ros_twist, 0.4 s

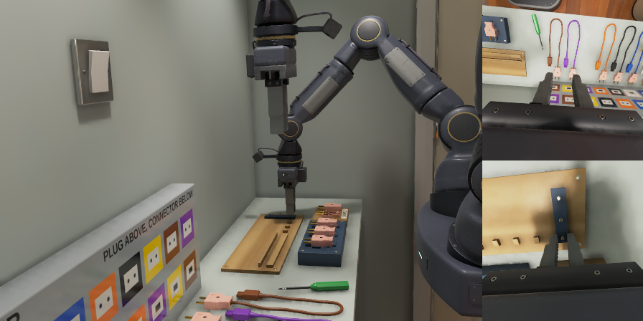R 485 -257 36, 0 0 -100, 0 -100 0, 14. L 413 269 327, -1 0 -100, 0 100 0, 30. Base. Camera 269 1054 417, 25 -95 -18, -97 -25 -5

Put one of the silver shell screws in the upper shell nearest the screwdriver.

right_twist: {linear: {x: 0.000, y: 0.000, z: -0.006}, angular: {x: 0.00, y: 0.00, z: 0.00}}
right_gripper: {position: 0.000}
left_twist: {linear: {x: 0.000, y: 0.000, z: 0.000}, angular: {x: 0.00, y: 0.00, z: 0.00}}
left_gripper: {position: 0.030}
cmd_vel: {linear: {x: 0.000, y: 0.000}, angular: {z: 0.000}}
